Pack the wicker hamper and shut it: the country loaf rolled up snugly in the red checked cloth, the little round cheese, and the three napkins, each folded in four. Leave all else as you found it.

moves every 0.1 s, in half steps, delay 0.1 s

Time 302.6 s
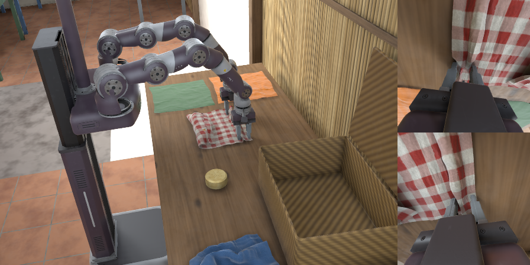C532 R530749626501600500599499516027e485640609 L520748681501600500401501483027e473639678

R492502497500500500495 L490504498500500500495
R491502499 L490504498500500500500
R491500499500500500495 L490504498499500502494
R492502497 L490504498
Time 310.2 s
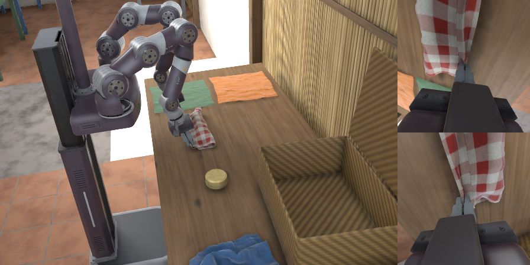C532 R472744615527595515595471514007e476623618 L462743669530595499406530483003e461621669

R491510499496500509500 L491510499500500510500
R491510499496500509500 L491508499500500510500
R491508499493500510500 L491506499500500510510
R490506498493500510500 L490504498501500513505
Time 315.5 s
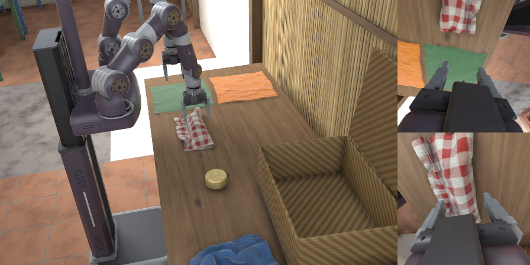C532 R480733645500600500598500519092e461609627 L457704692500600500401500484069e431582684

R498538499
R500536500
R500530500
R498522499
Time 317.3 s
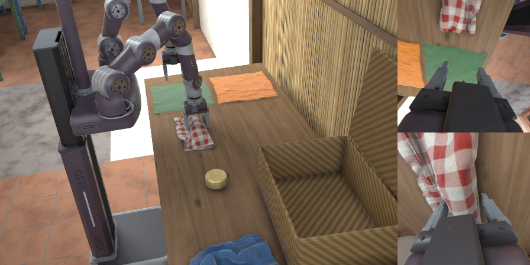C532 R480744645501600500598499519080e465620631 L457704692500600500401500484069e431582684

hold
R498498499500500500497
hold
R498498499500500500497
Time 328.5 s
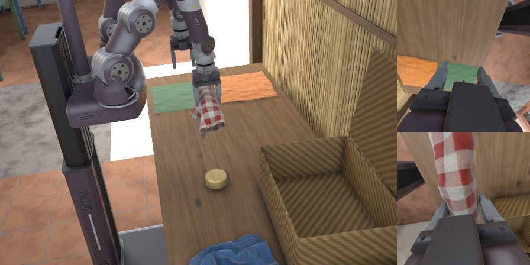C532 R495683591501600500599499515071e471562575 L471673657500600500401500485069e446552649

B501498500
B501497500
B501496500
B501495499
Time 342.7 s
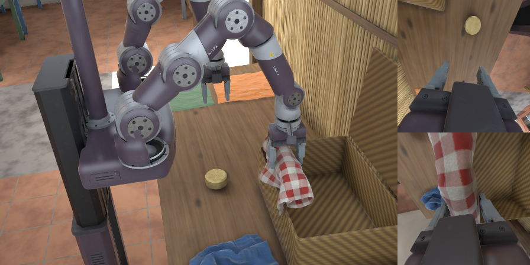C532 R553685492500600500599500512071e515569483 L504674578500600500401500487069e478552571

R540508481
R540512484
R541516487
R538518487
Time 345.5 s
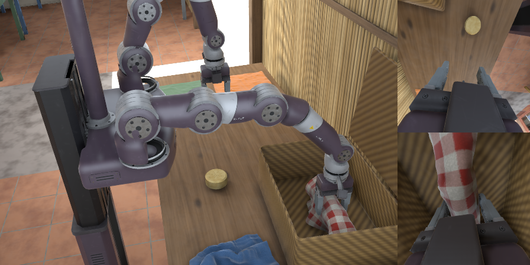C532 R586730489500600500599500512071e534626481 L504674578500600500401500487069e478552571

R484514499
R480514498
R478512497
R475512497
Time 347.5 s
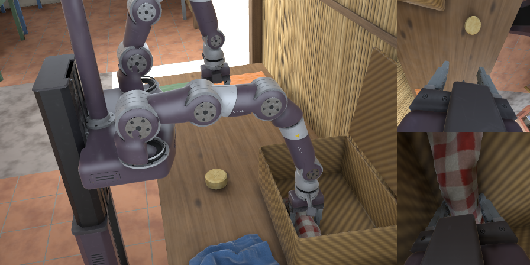C532 R565741487500600500599500512071e534621482 L504674578500600500401500487069e478552571

hold
hold
hold
R497500501
R497502501
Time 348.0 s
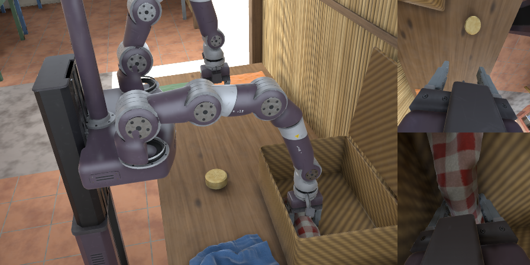C532 R565742487500600500599500512071e534621482 L504674578500600500401500487069e478552571

R498502499
R498500499500502500518
hold
R498498499500500500500
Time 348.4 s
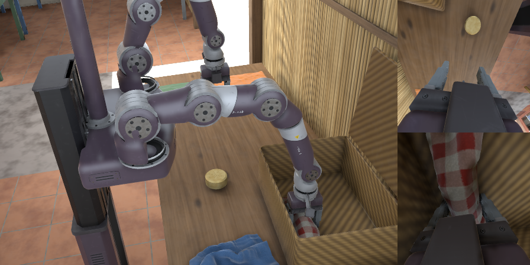C532 R565742487500600500599500511089e534622482 L504674578500600500401500487069e478552571

R498498499
hold
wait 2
R497496501 L498500499500498500503
R497494501 L497502498500494500505
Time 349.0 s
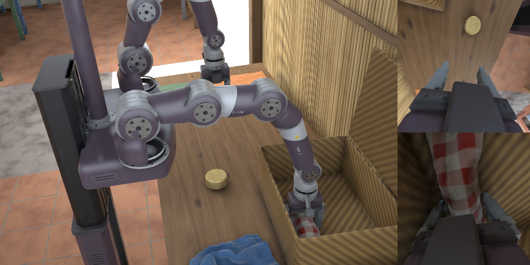C532 R565742487500600500599500511089e534622482 L504674578500600500401500487069e478552571

R498492499 L498506496500486500500
R498488499 L498510496500482500504
R498484499 L497512493500478500500
R498482499 L496514492501472498505
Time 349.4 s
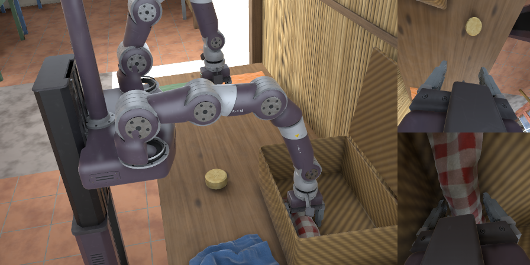C532 R565740487500600500599500511089e534619482 L504676578499600500403500476078e480553571

R497480501 L496516492501468498500
R497476501 L497518491500466500505
R498474499 L497520491500464500500
R498474499 L497522491498462499503
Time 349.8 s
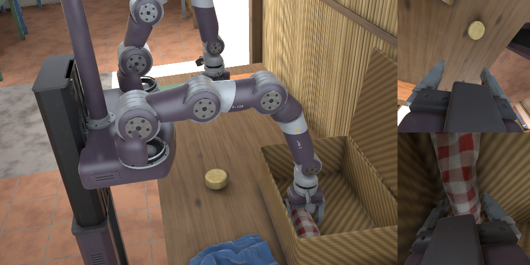C532 R565736487500600500599500511089e533615482 L503679576500600500412500453088e484556571

R498474499 L495522489498462499500
R496474499 L495522489500464500503
R497472501 L495522489500464500500
R497472501 L495520489500466500500
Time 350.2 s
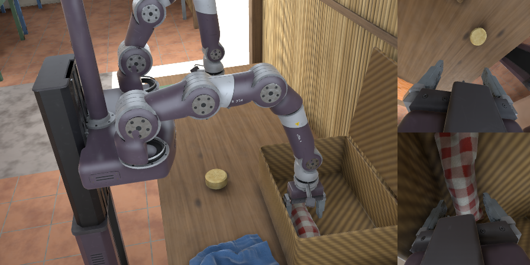C532 R565730487500600500599500511089e533610481 L503685574500600500428499430094e488560571

R500474500 L497518491501468498500
R498472499 L497520491501470498500
R498470499 L497518491500470500500
R497470501500502500500 L497518491500470500500
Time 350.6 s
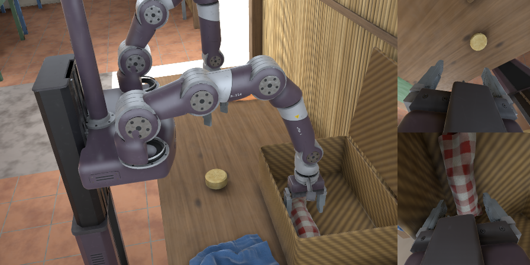C532 R565725487500600500599500511089e532604481 L503690572500600500447500415094e493564570

R496468499500504500500 L497518491500470500500
R496464499500506500500 L497518491500470500500
R494462498500506500500 L497516491500470500500
R494462501500506500497 L496516492500470500500
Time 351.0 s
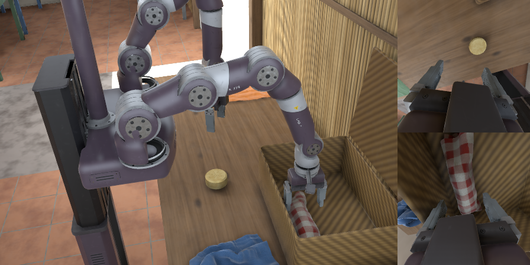C532 R564718487501600500600499508089e530598481 L502694570499600500468500405094e495568568

R494462501499508502497 L494518491498470499500
R493464500499510502500 L497520491499468497500
R491464499500510500500 L495520489500468500500
R494468498500510500500 L495518489500468500500
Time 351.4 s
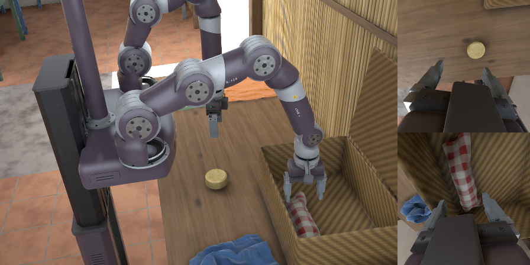C532 R563711487500600499600500502086e529593481 L502698568500600500488500401094e492571567

R494472498502510501500 L497518491500468500500
R493474500502510501500 L497518491500470500500
R490476498500512500500 L497518491500470500500
R488480496500512500497 L497518491500470500500
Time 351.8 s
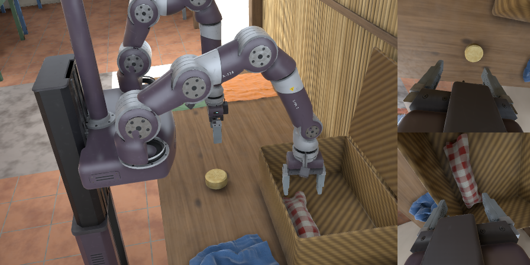C532 R562705486500600500600500495086e526587480 L502702566500600500512500401094e493576565

R482484495500514500500 L494520491500470500500
R477484494500516500500 L495520489500470500500
R472484491500518500500 L497518491501468498500
R467484487500520500497 L497518491501468498500
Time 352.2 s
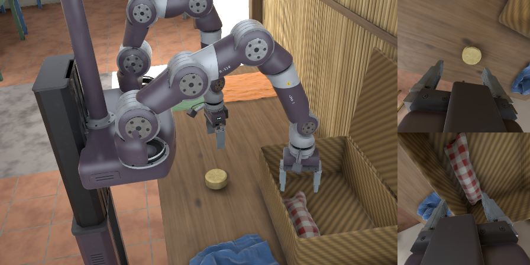C532 R559701486500600500599500484083e524583480 L501707564499600500535500406094e493581564

R463486487499520502500 L495518489498468499500
R460486484499522502497 L495518489498468499500
R460488484500524500500 L496518492500468500500
R460488484500524500497 L496520492500468500500
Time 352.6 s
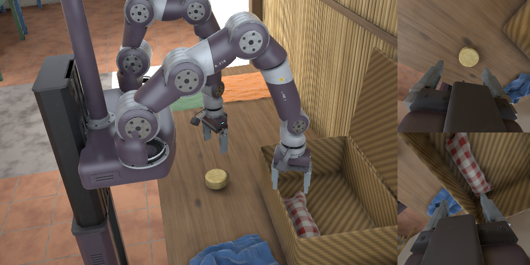C532 R551698482500600500594500467077e520576478 L501712561500600500559500419094e492586561

R461490485500522500500 L497518491500470500500
R461492485500522500497 L497518491500470500500
R464496485499524502500 L497518491500470500500
R467496484499522502497 L496518492501472498500
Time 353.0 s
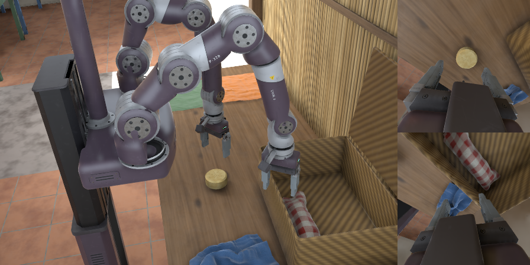C532 R544696479501600500588499453071e518573476 L500716560500600500574500433094e492589560

R471498485502522501500 L496518492501472498500
R473502486500524500497 L497518493498470499500
R474506485500526500500 L497520493498466499500
R474508485500526500497 L498522492500466500500
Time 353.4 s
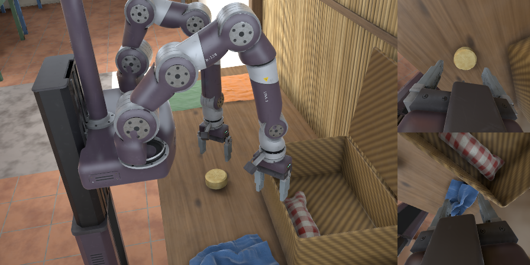C532 R537696476500600500577500436065e517572474 L500721558500600500589500454094e491595558

R474510482500528500500 L498522492500464500500
R475510483500528500500 L498522492500462500500
R475512483500528500500 L497520493500464500500
R478512482500528500497 L496520492500466500500
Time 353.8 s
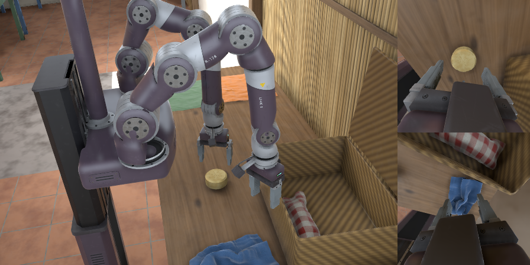C532 R532699472500600500562500421062e518573471 L500726556500600500598500481094e491600557

R480512484499526502500 L497518493501466498500
R481512485500522500497 L499518494501468498500
R482512487500520500500 L496516495498474499500
R484510491500516500500 L498510496498480499500
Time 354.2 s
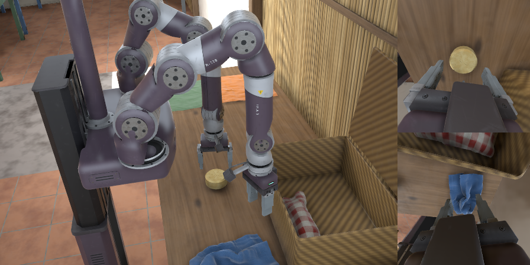C532 R528702468500600500546500411056e519575468 L500731555500600500600500505094e491605556

R489506495500512500500 L498506499500486500500
R493502495500508500500 L498504499500490500500
hold
hold
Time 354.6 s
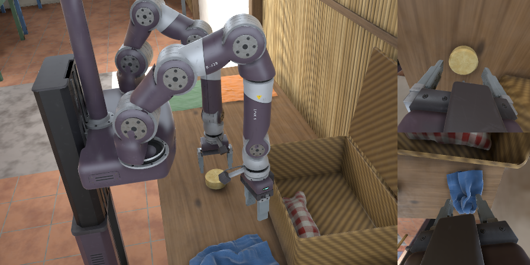C532 R527703467500600500539500408056e520576467 L500732554500600500599500515094e491606555

hold
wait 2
L496500502
R496498502
hold
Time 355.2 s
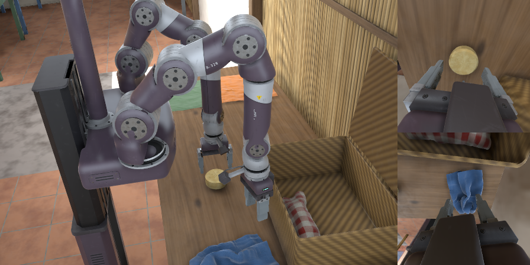C532 R526703467500600500539500408056e519576467 L499732554500600500599500515094e490606556

hold
hold
L499504502
L499512502
L497520501
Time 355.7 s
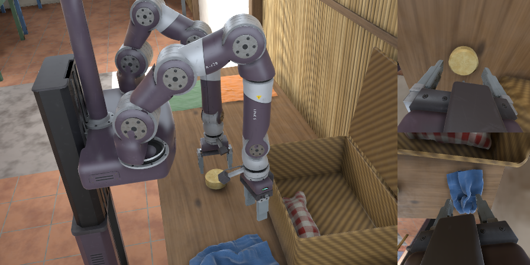C532 R526703467500600500539500408056e519576467 L499733554500600500599500515094e491606556

L498526499
L498530499
L498532499
L497532501
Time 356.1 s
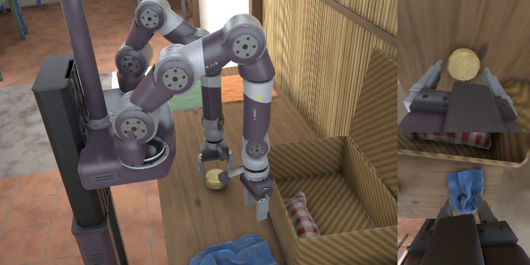C532 R526703467500600500539500408056e519576467 L499740554500600500599500515094e491614555

L497530501
L500522500
L500512500
L500504500
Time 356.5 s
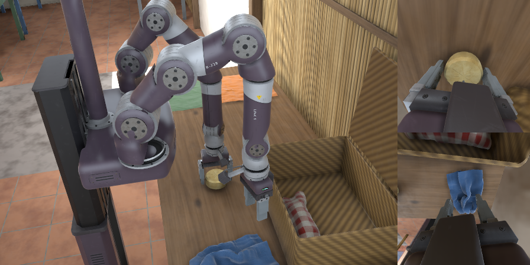C532 R526703467500600500539500408056e519576467 L500746554500600500599500515094e491619555

hold
L497500501
hold
L497498501500500500497
hold
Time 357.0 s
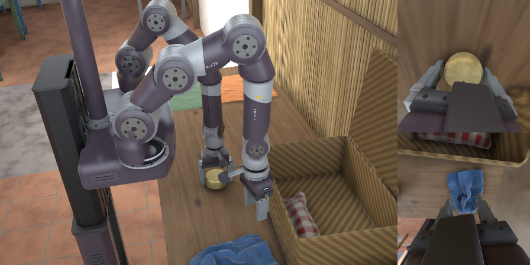C532 R526703467500600500539500408056e519576467 L499746554500600500599500515093e490619555

L497498501500500500497
hold
L497500501500500500497
hold
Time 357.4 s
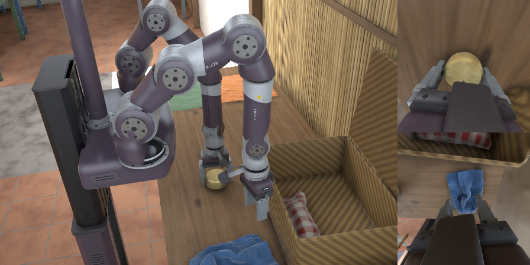C532 R526703467500600500539500408056e519576467 L499746554500600500599500515085e491619555

L500498500500500500497
hold
L497498501501500498497
L497498501
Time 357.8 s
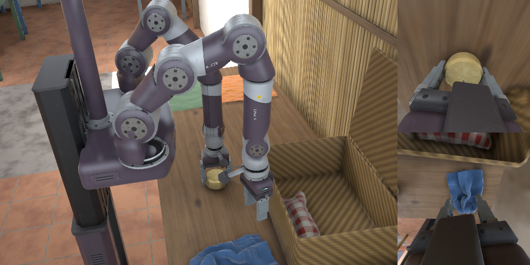C532 R526703467500600500539500408056e519576467 L499746554500600500599500515083e490619555

hold
hold
hold
hold
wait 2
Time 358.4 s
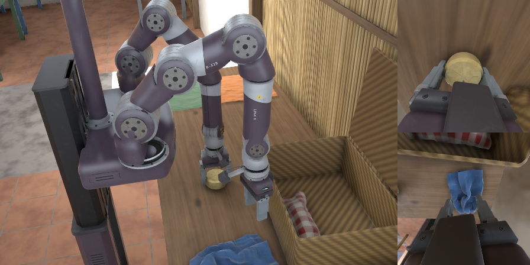C532 R526703467500600500539500408056e519576467 L499746554500600500599500515083e490619555

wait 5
L499490502
L499478502
L499462502
L500450500
L502442501
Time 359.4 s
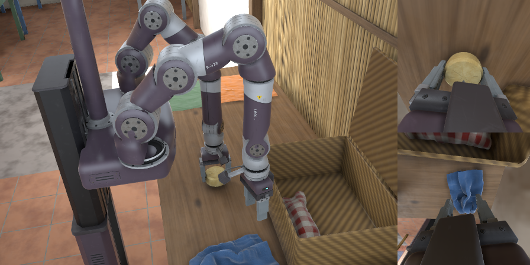C532 R526703467500600500539500408056e519576467 L499742554500600500599500515083e490615555

L502438501
L504440501
L504442501
L506444499
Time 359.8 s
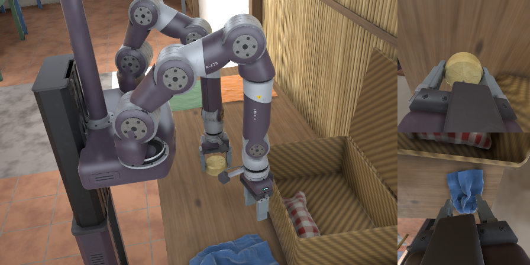C532 R526703467500600500539500408056e519576467 L501727554501600500599499515083e491600555

L509444497
L516444494
L521444490
L525444485499502502500
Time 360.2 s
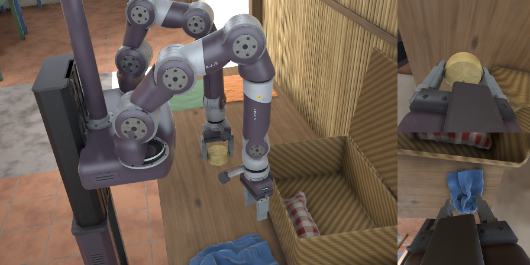C532 R526703467500600500539500408056e519576467 L504715553501600500599499515083e495587554

L527448485
L532454486500502500500
L532462486
L535470485
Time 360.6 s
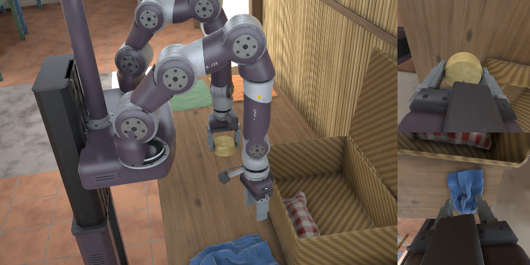C532 R526703467500600500539500408056e519576467 L509706551500600500599500514083e500579552

L536480486
L542484485500502500500
Re494502501 L549484483e485500494
L552486480
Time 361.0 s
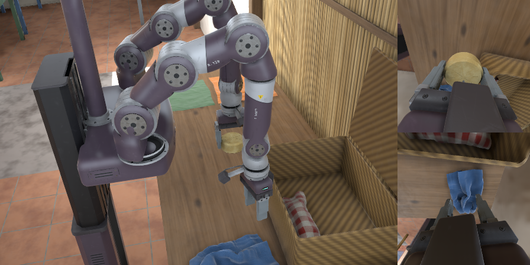C532 R526703467500600500539500408056e522576467 L516701548500600500599500513083e507575549

L554486482
Re524500500 L562482480504502505500e505504489
Re484504501 L565486479506502509500e467526494
L573480490e466526496
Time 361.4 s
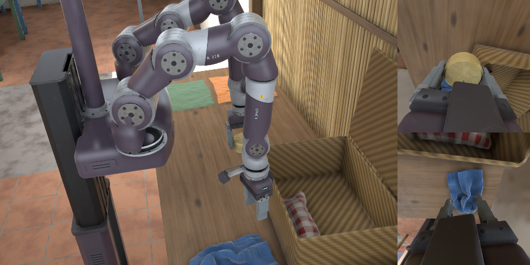C532 R526704467499600500539500408056e521576467 L527701541502600495599499512083e510576547

Re489498502 L577476497e475526497
L563488490e488530499
Re504500501 L555492484499502497500e494516501
L551494486
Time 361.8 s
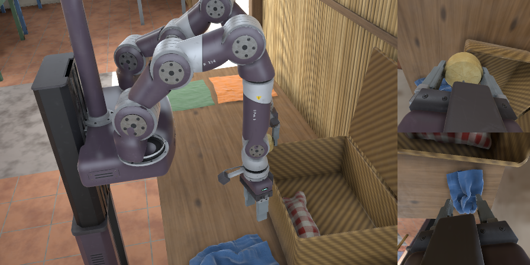C532 R526703467500600500539500408056e519576467 L542698539499600500599501512083e508581547

L550500488
L550514491
L549526493
L541536494
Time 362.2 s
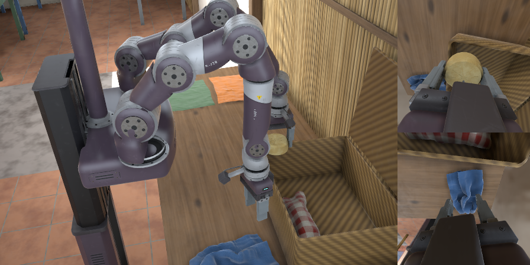C532 R526703467500600500539500408056e519576467 L554700537500600500599500511083e512589546

L527542497
L513544499
L503548499
L499554502
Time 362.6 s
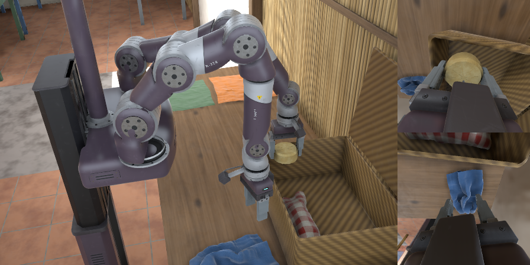C532 R526703467500600500539500408056e519576467 L559708536500600500599500511083e515597545

L497556501
L497558501
L497560501
L499558502
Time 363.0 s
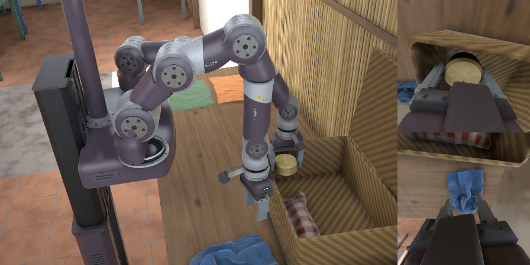C532 R526703467500600500539500408056e519576467 L559721536500600500599500511083e517608545

L499554502
L496546502
L496540502
L497534501
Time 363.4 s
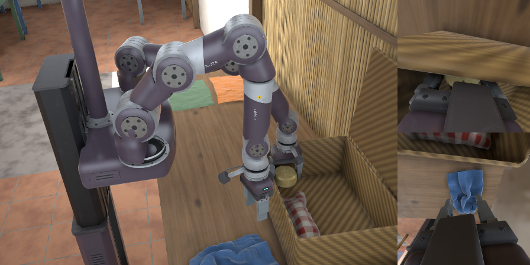C532 R526703467500600500539500408056e519576467 L559734536500600500599500511083e518622545

L497530501
L497524501
L497520501
L497516501
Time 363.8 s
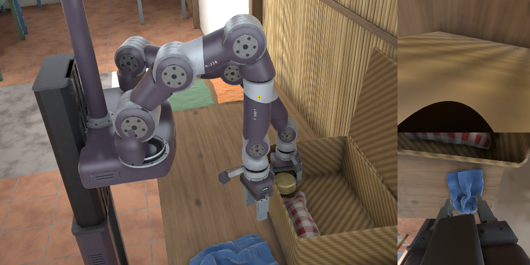C532 R526703467500600500539500408056e519576467 L559741536500600500599500511083e518629545

L499508502
hold
L497498501
hold
